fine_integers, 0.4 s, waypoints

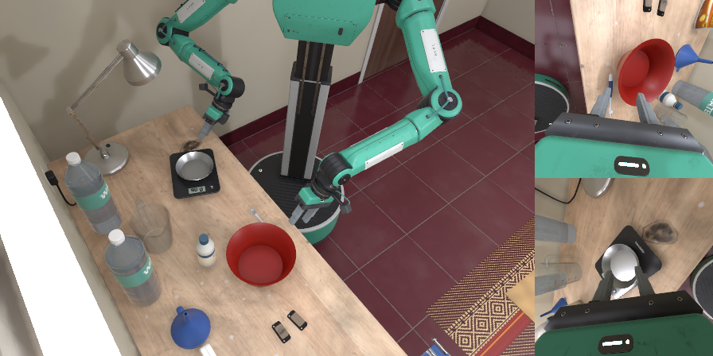R 388 -356 143, 38 -44 -81, -88 11 -47, 40. L 707 29 172, 29 -36 -89, 55 -69 46, 48. Camera 1359 -5 1189, -61 -7 -79, -16 99 4
38832,-35611,14313,-18472,23249,-9478,4006,70664,2902,17186,25305,8880,2240,4777

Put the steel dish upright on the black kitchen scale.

38839,-35604,14325,-18475,23246,-9487,4006,70331,3198,18436,25301,8891,2220,5077
